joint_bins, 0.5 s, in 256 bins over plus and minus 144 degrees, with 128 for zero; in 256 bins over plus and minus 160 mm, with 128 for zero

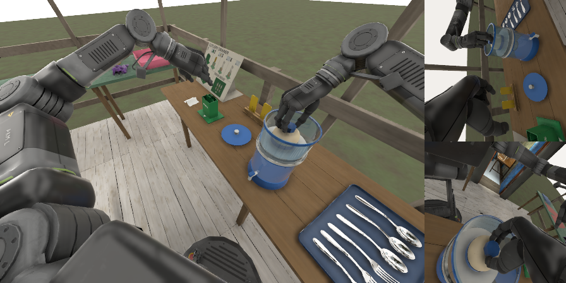R joints 99 20 -79 64 126 -96 -75, 491 -45 274, 0 0 -100, -60 80 0, 31, tips 14 21 125, 24 66 126, 6 67 126, -10 40 66, -21 39 59. L joints 106 65 -83 91 118 -62 -80, 549 289 332, 61 -3 -80, 4 100 0, 45, tips 15 -6 125, 15 -87 126, 6 -44 74, -10 -41 65, -22 -39 60. Torso joints 267. Base. Head 24 45. Camera 97 35 575, 60 29 -75, 40 -91 -2

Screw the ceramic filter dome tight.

128 128 128 128 128 128 128 34 130 149 123 127 116 125 128 123 125 128 128 124 129 129 125 128 128 128 128 128 128 128 118 128 128 128 128 128 128 128 128 128 128 128 128 128 128 128 128 128 128 128 128 128
